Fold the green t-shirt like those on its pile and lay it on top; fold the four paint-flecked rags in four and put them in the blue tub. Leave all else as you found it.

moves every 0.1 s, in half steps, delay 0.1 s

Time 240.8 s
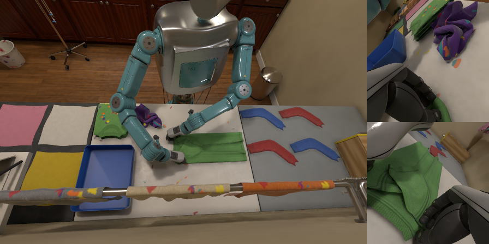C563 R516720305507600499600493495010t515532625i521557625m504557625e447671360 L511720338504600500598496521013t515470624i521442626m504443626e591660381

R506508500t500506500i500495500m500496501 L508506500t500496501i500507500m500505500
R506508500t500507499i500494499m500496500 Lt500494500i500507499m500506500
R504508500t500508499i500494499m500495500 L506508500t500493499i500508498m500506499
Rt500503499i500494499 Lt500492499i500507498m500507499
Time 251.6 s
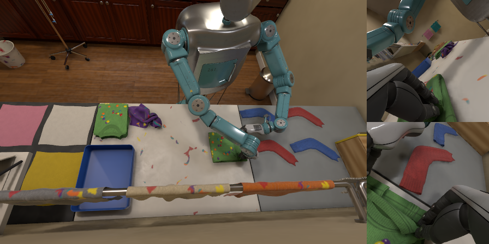C563 R606714311478597504596522486000t516536626i521550626m507549624e536653351 L605714344452587494587548511000t514464625i522451625m505451626e667670413

R506500502498502494500t499497498i500512501m498513501e484500491 L506500502500502492500t501504499i499488501m499488499
R506500500498502492500t499491499i500514500m499514501e484502491 L506500500500500492500t501509500i499487500m500487500
R506502500500502492500t499487500i500513499m499515501 L506500500502500492500t501512501i499485500m500487501
R506500500500502492500t499491501i500507499m499507500 L506500500502502492500t500508501i500491500m500493501
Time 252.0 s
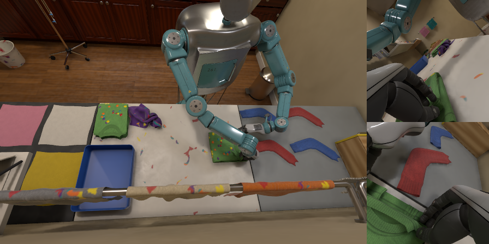C563 R608714311483598503597517484018t515531624i521564626m505563625e533654350 L607714345457590495589543510018t515470624i521438625m504437625e668669413

R506500502498502492500t500497501i500502500e486502496 L508500502500502492500t500502500i500496500m500497500
R510502502496504490500i500499500m500499500 L512500502500500490500i501500500m500501500
R516502505496504486500 L516502503500498488500t500499500i500501500m500501500
R520504505497506484500t500501500i500499500 L518502503502498486500
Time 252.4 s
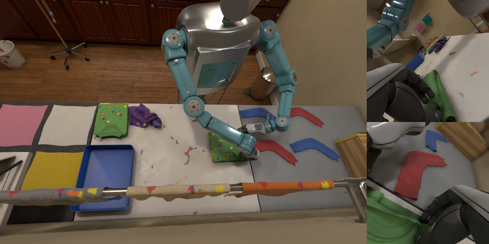C563 R610715312491600501598510482023t515527625i521566625m504566625e530655350 L609715345463593496592537510023t515472624i521434625m504435625e670667413

R520502503497506484500 L520500501503500484500i500501500
R520502505497504484500 L520500501503500484500
R520502505497504484500 L520502503503500484500
R520502505496504486500 L518502503502500486500
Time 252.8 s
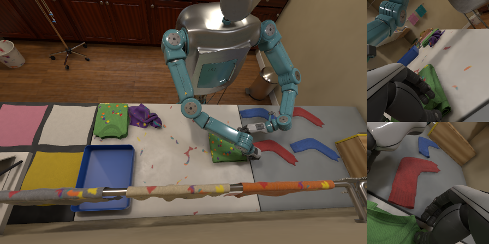C563 R615715312502600499598498478022t515528625i521565625m504565625e528659351 L614715346474597497596526511022t515472624i521435625m504435625e672664412

R520502505496504486500 L518500501500500486500
R520502505497504484500 L520502501501498484500
R518504505497506484500 L520502501503498484500
R518502505497506484500 L518502503502500486500
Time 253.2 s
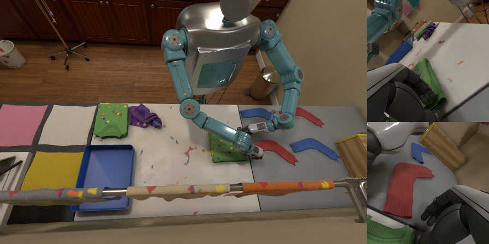C563 R619715313511599497596488475022t515528625i521565625m504565625e527661352 L618715346484599498598517512022t515472624i521435625m504435625e673662412

R518498505496504486500 L518496503502498486500
R504480504498500492500 L512478504502490488500
R488456506500496498500 L504458508502482490500
R476444503500496502500 L498446508500476492500
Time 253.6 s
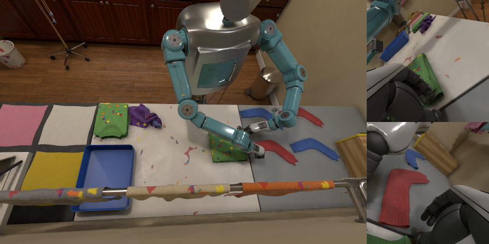C563 R621711314519598495595480475022t515528625i521565625m504565625e524663352 L621711347494600499598506519022t515472624i521435625m504435625e676657413

R474444503500496502500e467478475 L498444508502476492500
R476446503502496504500 L500444508502476494500e524466511
R478450503502494504500 L502448508502478494500
R486466504 L500466506502486496500
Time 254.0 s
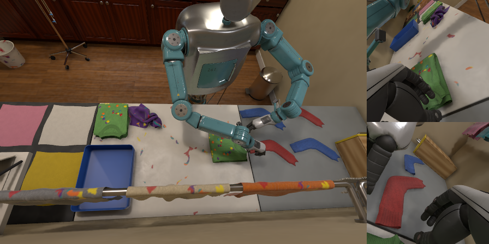C563 R615700315517598496596482477022t515528625i521565625m504565625e517659347 L621700349499600500594501535022t515472624i521435625m504435625e681651416

hold
hold
L500502500500500500500
hold
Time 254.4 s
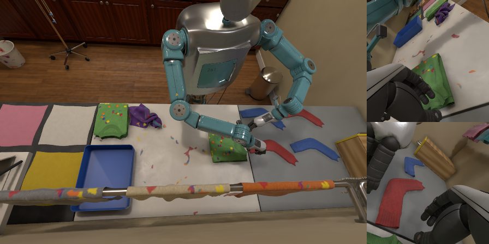C563 R615698315517598496596483478022t515528625i521565625m504565625e516658347 L621698349500600500593500538022t515472624i521435625m504435625e682650416

R500500500
B498496504
B492486516
B485473533
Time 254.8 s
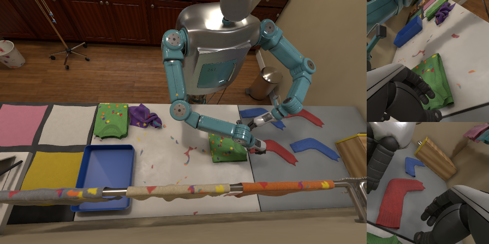C563 R615699316517599497597483480022t515528625i521565625m504565625e516658347 L621699351500600500592500540022t515472624i521435625m504435625e679650419

L496496502 B478461547
B475454555
B474452558
B476456554
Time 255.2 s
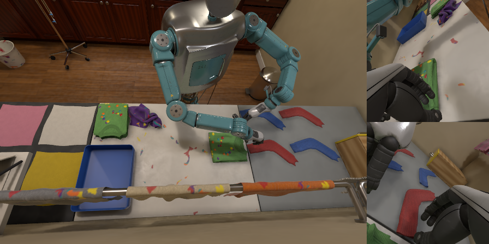C563 R613698331517598499598483496022t515528625i521565625m504565625e511658345 L613698366500600500584500554022t515472624i521435625m504435625e661650443

B481465543
B487477528
B495491512
hold
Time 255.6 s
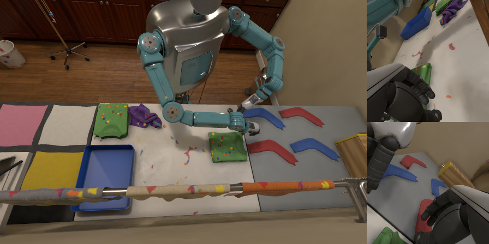C563 R611698340518598501598482505022t515528625i521565625m504565625e508658344 L608698374500600500579500561022t515472624i521435625m504435625e649650455

L504502500
hold
hold
hold
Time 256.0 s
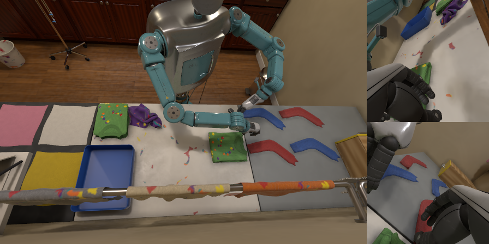C563 R612698340517598501598483505022t515528625i521565625m504565625e509658344 L609698374500600500579500561022t515472624i521435625m504435625e649650455

hold
R496500494t500498499i500503500m500503500 L494500494500494500500t500503500i500497500m500497500
R490500486500498502500t500492499i500508500m500508500 L486500490500486500500t500508500i500492500m500492500
R487500480t500492500 L482500485500482500500
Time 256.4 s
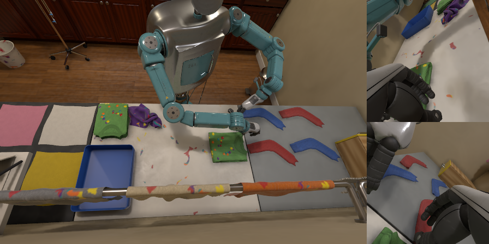C563 R611698338517599501598483505027t515526624i521568625m504568625e508658344 L608698373500600500576500565028t515475624i521432625m504432625e649650454

R487500480500498502500 L482500485500480500500
R487500478500498502500 L481500483500478500500
R485500475500498502500 L479498481498476500500
R483500475500496502500 L479500481500474500500
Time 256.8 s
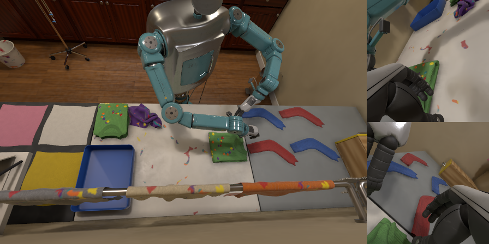C563 R608698334515599501599485507038t515520624i521573625m504573625e507657342 L604698369500600500565500576038t515480624i521427626m504427625e648651452

R483500473 L477500481500474500500
R483498473500498502500 L475500479500472500500
R481498473500498502500 L475500479498470500500
R479500473500496502500 L473500479500470500500
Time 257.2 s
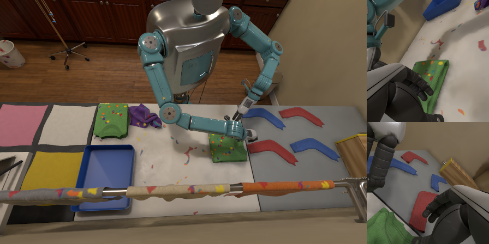C563 R604698328514599501599486509039t515520625i521573625m504573625e505656341 L599698365500600500548500587038t515480624i521427626m504427625e646653448

R477500473500496502500 L473500477500468500500
R477500473500496504500 L473500475500466500500
R475500473 L473500477500466500500
R475500475500498502500 L471500479500466500500
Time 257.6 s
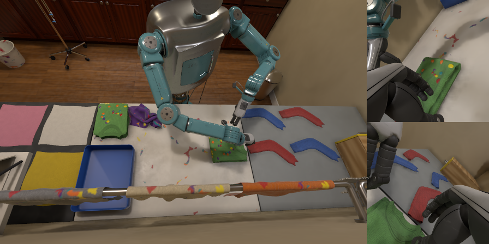C563 R600698323512599502599488511039t515520625i521573625m504573625e503656340 L594698361500600500529500596038t515480624i521427626m504427625e643656444

R475500477500496502500 L471500479498464500500
R475500477500496504500 L471500477498464500500
R475500477 L471500477500464500500e467512459
R473500479498498502500 L471500479500464500500e465512457
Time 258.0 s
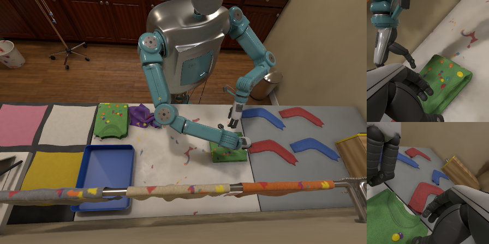C563 R594698318510599502599490513039t515520625i521573625m504573625e500655339 L587698356500600500501500600038t515480624i521427626m504427625e636661434

R473502481498496502500 L473502479500464500500e461514459
R473502483500496502500 L473506481500464500500e457518461
R474500485500496502500 L473506481498464500500e455516461
R472502485 L473508481498464500500
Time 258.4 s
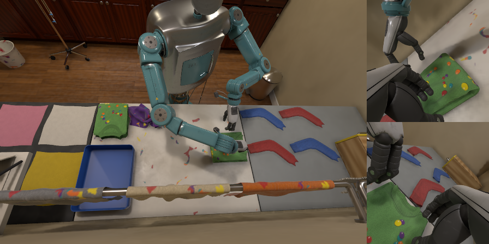C563 R589698315509600501598491516039t515520625i521573625m504573625e497654338 L582699352500600500478500598038t515480624i521427626m504427625e630663428

R472504485500498502500 L473510481498464498500
R472508487500498502500 L475512481498466498500
R474512489500498504500 L475514483498466498500
R474514489500496502500 L476516485498468498500
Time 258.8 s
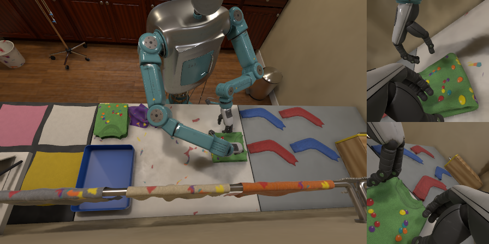C563 R583699312508600501598492517039t515520625i521573625m504573625e493655337 L576701348501600499454502589038t515480624i521427626m504427625e619667420

R474516491 L476516485498468498500
R474518491500498502500 L478514485498470500500
R476518491 L478514485498472500500e455500479
R478518493500498502500 L480514487498472498500e461490475
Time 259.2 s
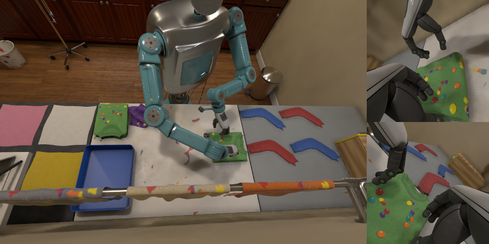C563 R577703310506600501598493519039t515520625i521573625m504573625e490656337 L572704345502600498435503576038t515480624i521427626m504427625e609669415

R478518493 L480514489498474498500e465484473
R480518493500498502500 L482514489498476498500e469482475
R482516495 L484512489500478498500e471480475
R484514497 L486512492500480500500e473484479
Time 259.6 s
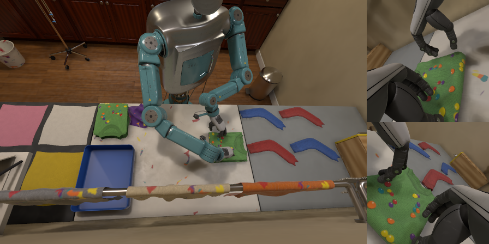C563 R573707308505600501598495521039t515520625i521573625m504573625e487657337 L567707342504600497421505561038t515480624i521427626m504427625e599665409

R486512498500498500500 L488508492498482500500e474488485
R492506498 L492504496e484494491
R496504500
hold
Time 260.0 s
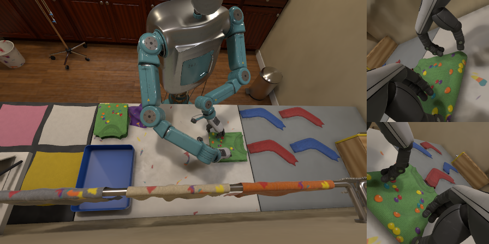C563 R571709308505600501597494522039t515520625i521573625m504573625e486658337 L566709341504600497416505554038t515480624i521427626m504427625e596664407

L502500500
hold
hold
R500504500 L500504500
R500506500 L500508500e500494496
